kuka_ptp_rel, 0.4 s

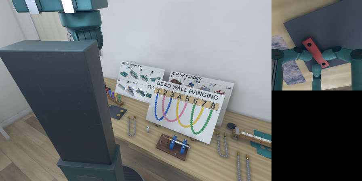R joints -46 27 49 -25 -41 -141, 446 335 6, 0 0 -100, -94 -35 0, 22, tips 0 -19 136, 19 11 136, -15 9 136. Torso joints 840. Base. Camera -426 -240 738, 83 10 -56, 10 -99 -3

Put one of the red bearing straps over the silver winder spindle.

PTP_REL {A1 0.42, A2 -2.05, A3 11.00, A4 3.10, A5 -8.35, A6 -4.24}
GRIP(6.9)
